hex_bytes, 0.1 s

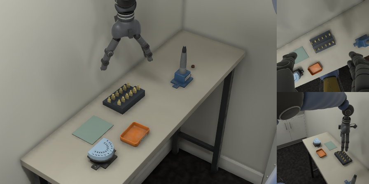R -46 912 1363, 0 100 0, 91 0 40, 152, tips 0 -92 177, 15 90 178, -15 90 178. Base. Camera 1126, 0 62 79, 100 0 0

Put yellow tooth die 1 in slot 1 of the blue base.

81B8168A08037FA71F000800800800800800800800800800800800800
